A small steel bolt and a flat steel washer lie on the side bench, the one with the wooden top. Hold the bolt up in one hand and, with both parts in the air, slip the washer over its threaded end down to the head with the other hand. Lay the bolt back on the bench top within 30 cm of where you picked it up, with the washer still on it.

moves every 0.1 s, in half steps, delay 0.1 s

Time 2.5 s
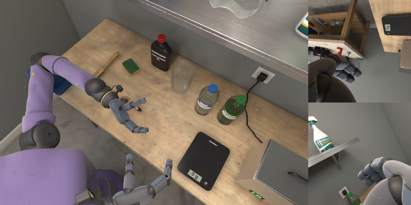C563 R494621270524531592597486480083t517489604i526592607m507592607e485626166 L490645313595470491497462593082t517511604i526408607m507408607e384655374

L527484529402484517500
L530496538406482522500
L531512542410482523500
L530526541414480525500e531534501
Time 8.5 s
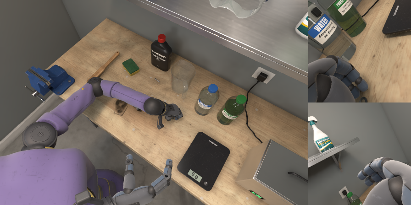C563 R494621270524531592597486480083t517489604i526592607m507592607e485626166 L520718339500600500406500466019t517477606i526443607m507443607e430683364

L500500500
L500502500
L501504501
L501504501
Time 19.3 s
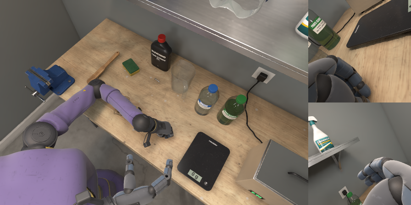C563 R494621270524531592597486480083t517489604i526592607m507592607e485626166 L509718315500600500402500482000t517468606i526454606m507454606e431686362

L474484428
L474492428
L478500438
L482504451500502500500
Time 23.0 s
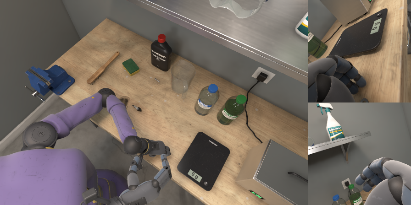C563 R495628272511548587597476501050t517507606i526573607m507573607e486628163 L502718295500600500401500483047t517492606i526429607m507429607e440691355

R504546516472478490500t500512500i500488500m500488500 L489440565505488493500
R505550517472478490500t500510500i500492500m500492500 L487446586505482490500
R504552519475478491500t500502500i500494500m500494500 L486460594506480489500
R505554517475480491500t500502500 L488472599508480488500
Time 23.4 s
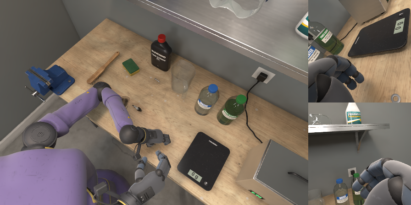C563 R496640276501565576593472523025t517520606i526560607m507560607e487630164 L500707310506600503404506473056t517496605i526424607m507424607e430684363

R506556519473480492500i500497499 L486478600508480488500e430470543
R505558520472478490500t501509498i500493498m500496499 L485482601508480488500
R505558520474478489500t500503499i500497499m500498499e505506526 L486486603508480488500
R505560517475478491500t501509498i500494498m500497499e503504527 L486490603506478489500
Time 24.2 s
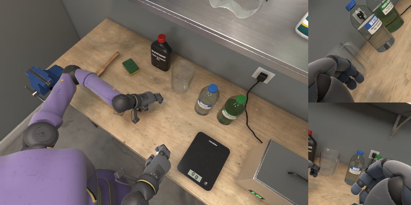C563 R499668284493590543575476562016t517524605i526556607m507556607e489634176 L495703356520596518420527447056t517496605i526424607m507424607e400672375

R505568520475478491500t500499500 L488504601506480489500
R505572520474478489500 L488508599506480489500
R504574519474478489500 L488512599508480488500
R504576519474480489500 L491518596508480488500
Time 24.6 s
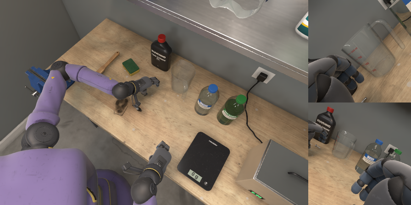C563 R500685289494597523562486577019t517523606i526557607m507557607e489639186 L492704378525593526431536437056t517496605i526424607m507424607e391667376

R504580519475480491500 L492522589506482489500
R504586519476480492500e502562552 L495526565505488493500
R504586516479484492500e504582543 L498526540503494497500
R501570510487490495500e503578527 L501514516
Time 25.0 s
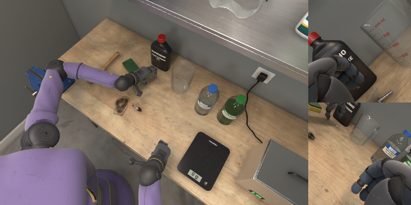C563 R501703293498600503548498588019t516523605i526557607m507557607e489651197 L491710396528590533441543431056t517496605i526424607m507424607e390667375

R500548503e502562511
R499522499e501536504 L497496497501500499500
hold
hold
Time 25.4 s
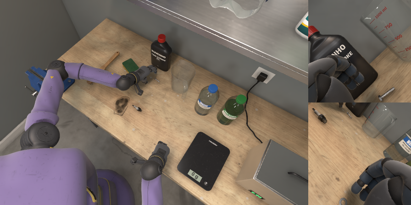C563 R502712294500600500546500589019t516523605i526557607m507557607e490659198 L491712397528590534442544431056t517496605i526424607m507424607e390667375

hold
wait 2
R497496494 L499494496
hold
hold
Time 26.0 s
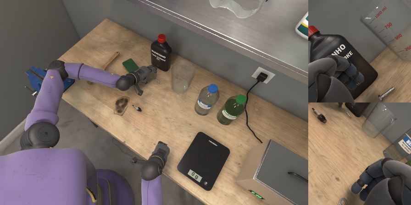C563 R502712294500600500546500589019t516523605i526557607m507557607e490659198 L491712397528590534442544431056t517496605i526424607m507424607e390667375

R496496498
hold
Lt505495500i500495500m500495500
Lt509483501i500492500m500492500
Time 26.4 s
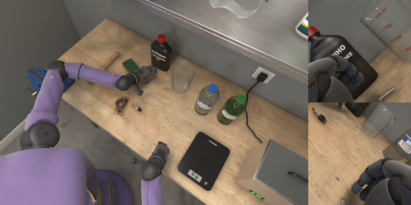C563 R502712294500600500546500589019t516523605i526557607m507557607e490659198 L491712397528590534442544431056t517496605i526424607m507424607e390667375

Lt506484501
Lt504478498
Lt502478496
Lt502478495
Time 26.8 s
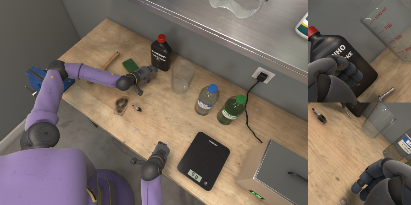C563 R502712294500600500546500589019t516523605i526557607m507557607e490659198 L491712397528590534442544431044t524476605i526416607m507416607e390667375

Lt502481494
Lt502486495
hold
hold
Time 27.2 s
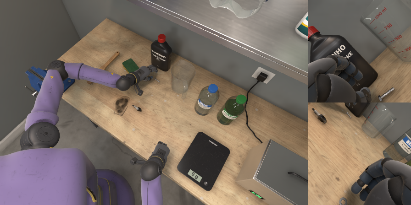C563 R502712294500600500546500589019t516523605i526557607m507557607e490659198 L491712397528590534442544431023t527454599i526416607m507416607e390667375

Lt500498499
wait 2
L497502494
L498512489
L495522480
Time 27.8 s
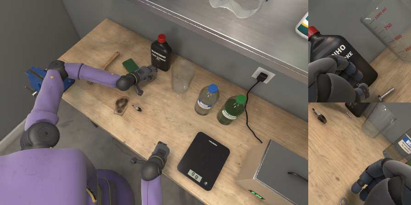C563 R502712294500600500546500589019t516523605i526557607m507557607e490659198 L491712397528590534442544431020t527452598i526416607m507416607e391668375

L495528474
L498528480
L500522492
L500514500
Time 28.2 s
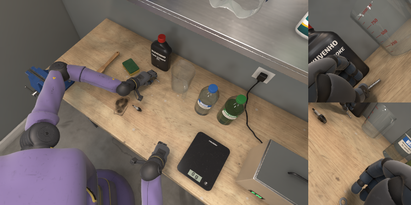C563 R502712294500600500546500589019t516523605i526557607m507557607e490659198 L491719393528590534442544431020t527452598i526416607m507416607e392670375

L500508503
hold
hold
hold
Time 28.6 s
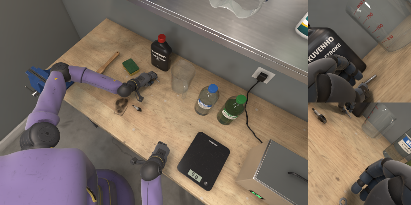C563 R502712294500600500546500589019t516523605i526557607m507557607e490659198 L491721394528590534442544431020t527452598i526416607m507416607e392671375

L500496500
L501498501
L500500503
L500500503
L500500503
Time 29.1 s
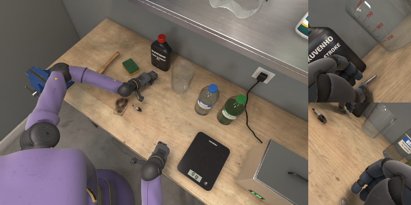C563 R502712294500600500546500589019t516523605i526557607m507557607e490659198 L492721395528590534442544431020t527452598i526416607m507416607e393671375

L501500504
L501502504
L500502503
L500500503
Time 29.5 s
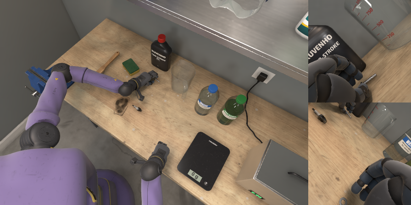C563 R502712294500600500546500589019t516523605i526557607m507557607e490659198 L492723396528590534442544431020t527452598i526416607m507416607e393672375

L500500503
L500500503
L500500503
L501500504
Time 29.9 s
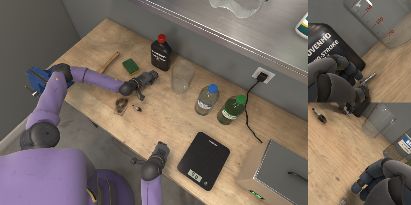C563 R502712294500600500546500589019t516523605i526557607m507557607e490659198 L493723397528590534442544431019t527451598i526416607m507416607e393672375

L501502504
L501502504t500500499
L497496497
Lt500502500
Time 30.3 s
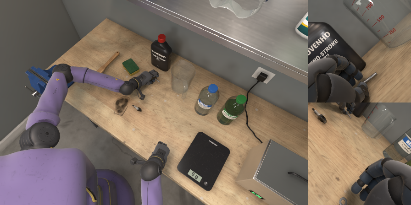C563 R502712294500600500546500589019t516523605i526557607m507557607e490659198 L493724398528590534442544431018t527450596i526416607m507416607e394673375

hold
L499496496t500502502
Lt500501502
Lt500500502
hold
L500498500500498500500
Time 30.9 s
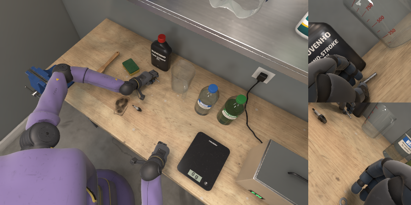C563 R501712294500600500546500589019t516523605i526557607m507557607e490659198 L493723397528590534442544431018t527450598i526416607m507416607e394672375

L500496500500496500500t500501500
L500496500500496500500t500502500
L500496500500496500500t500504501
Lt500505501
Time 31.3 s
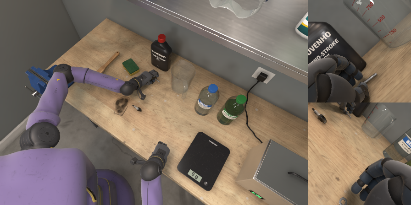C563 R502712294500600500546500589019t516523605i526557607m507557607e490659198 L493723398527590534444544430019t527451597i526416607m507416607e395673375

hold
Lt500503500
Lt500501499
Lt501498499i500508500m500508500
L499496499t501495498i500511500m500511500
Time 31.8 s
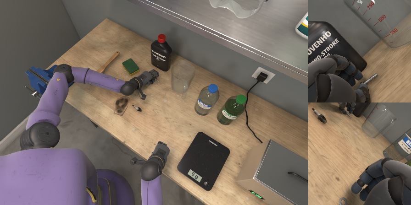C563 R502712294500600500546500589019t516523605i526557607m507557607e490659198 L493723398527590534444543429020t527453596i526417607m507417607e395673375

Lt501493499i500509501m500509501
Lt499498501i500508501m500508501
Lt499502502i500507501m500507501
Li500508500m500508500
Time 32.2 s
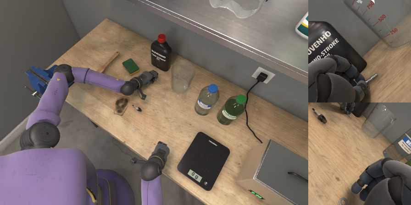C563 R502712294500600500546500589019t516523605i526557607m507557607e490659198 L494723398527590534444543429004t527449597i526429608m507429608e395673375

Lt499504502i500508500m500508500
Lt499505503i500508500m500508500
Lt500505503i500508500m500508500
Li500509499m500509499
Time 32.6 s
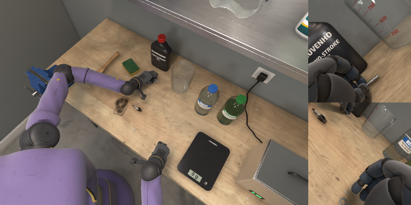C563 R502712294500600500546500589019t516523605i526557607m507557607e490659198 L494723398527590534444544429002t527453599i526435608m507435608e395673375

Lt500502502i500510498m500510498
Lt500500501i500511497m500511497
Lt500497499i500511497m500511497
R497500500
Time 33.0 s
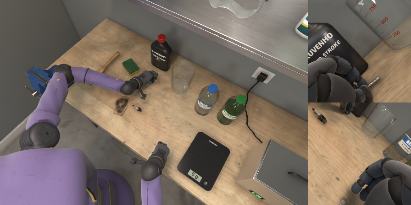C563 R502712294500600500546500589019t516523605i526557607m507557607e490659198 L494722398528590535445544429001t528455600i526438608m507438608e395673375

R493508501
R490516504e498528507 Lt499496498i500508499m500508499
R488522505e498542510 Lt499494496
R490524507e497542511 Lt501492495
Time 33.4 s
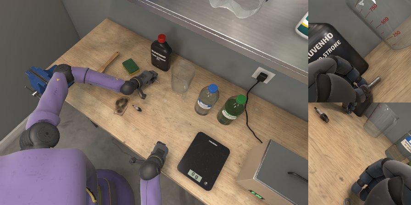C563 R500716295500600500546500589019t516523605i526557607m507557607e490664199 L494722398528590535445544429000t527454599i526438609m507438609e395673375

R494518505e495534510 Lt501491494
R498510504e495524507 Lt501490494
R500504500e498514504 Lt501489494
hold
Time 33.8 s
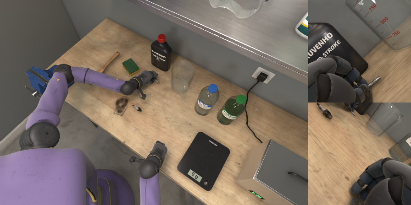C563 R499719296500600500546500589019t516523605i526557607m507557607e489669200 L494722398528590535445544429000t528453599i526437609m507437609e395673375

hold
hold
hold
R500500500
R501502501
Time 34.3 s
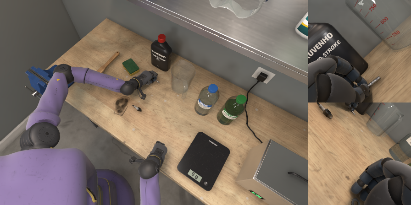C563 R500719296500600500546500589019t516523605i526557607m507557607e489669200 L494722398528590535445544429000t528453599i526437609m507437609e395673375

R501504501
R503504500
R499498499 L499496499500500500500
R497498497
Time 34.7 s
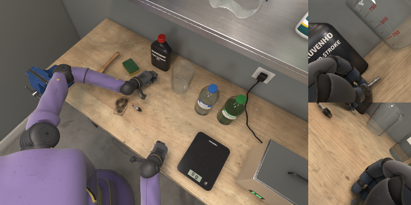C563 R500720297500600500546500589020t517522606i526557607m507557607e489670201 L494722398528590535445544429000t528453599i526437609m507437609e395673375

hold
hold
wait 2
R499498496t500501500i500499500m500499500
Rt500505500i500495500m500495500
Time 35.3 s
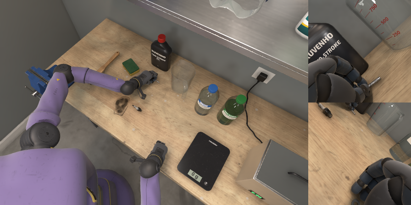C563 R500720297500600500546500589019t517523605i526557607m507557607e489670200 L494722398528590534445544429000t528453600i526437609m507437609e394673375

R499500496
Rt500505500i500495500m500495500
R499500499t500505500i500495500m500495500
Rt500505500i500495500m500495500
